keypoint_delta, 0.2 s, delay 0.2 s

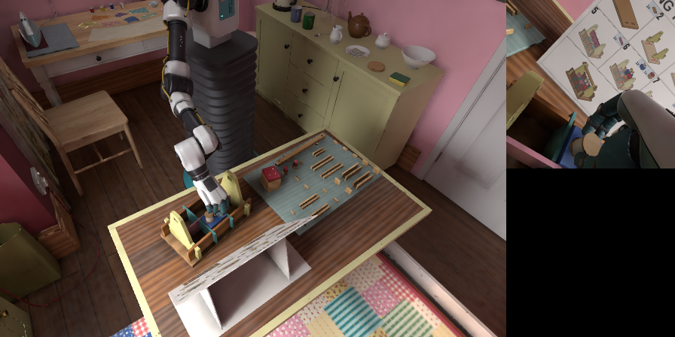R -96 851 592, -3 100 -3, 73 0 -68, 20, tips 16 28 124, 21 64 125, 3 63 125, -10 40 66, -22 39 60. Base. Camera 966, 2 74 67, 100 -3 0

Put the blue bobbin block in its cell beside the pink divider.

R500511500512499489490499509t500514496i500492498m501494498l500500500 B500500500
